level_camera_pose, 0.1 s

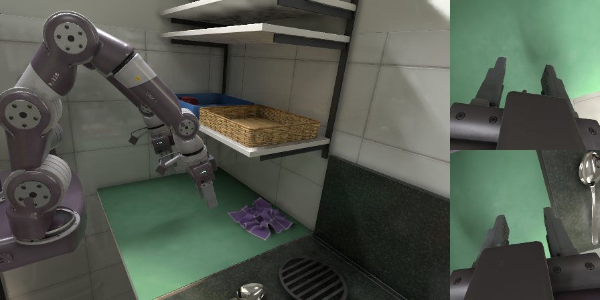R -25 368 657, 29 95 12, 41 0 -91, 50. L -161 370 858, 30 95 3, 9 0 -100, 51. Base. Camera 1415, 2 33 95, 100 -6 0
R494592414529595512541500409050 L460592465530595503509500400051 B500500500

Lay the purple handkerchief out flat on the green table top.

R494598414 L460598465530595503509500400051
